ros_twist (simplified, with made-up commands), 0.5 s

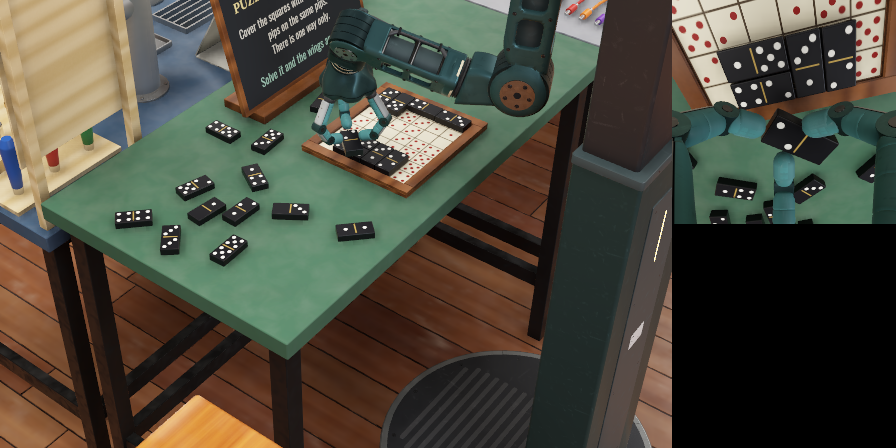R 365 61 63, -5 1 -100, -74 67 5, 34, tips 0 -25 136, 22 12 137, -22 13 137. Base. Camera -582 1295 1168, 48 -60 -64, -79 -62 0

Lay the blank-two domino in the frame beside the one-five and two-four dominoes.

twist: {linear: {x: 0.111, y: -0.093, z: -0.041}, angular: {x: -0.10, y: 0.08, z: -1.42}}
gripper: {position: 0.019}
thumb: {thumb_x: 0.000, thumb_y: 0.000, thumb_z: 0.000}
index: {index_x: 0.000, index_y: 0.000, index_z: 0.000}
middle: {middle_x: 0.000, middle_y: 0.000, middle_z: 0.000}
cmd_vel: {linear: {x: 0.000, y: 0.000}, angular: {z: 0.000}}
